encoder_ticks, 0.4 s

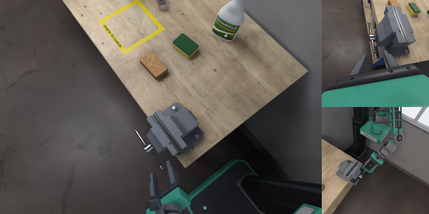R joints 47 17 6 111 41 23 12, 238 -493 966, -28 -58 -76, -94 -1 34, 58. Torso joints 516. Camera 222 -510 1590, -17 -24 -96, -81 59 -1
2581,2238,2122,3310,2510,2304,2187,58,516

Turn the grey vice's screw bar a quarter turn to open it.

2606,2272,2135,3291,2491,2267,2195,5,516
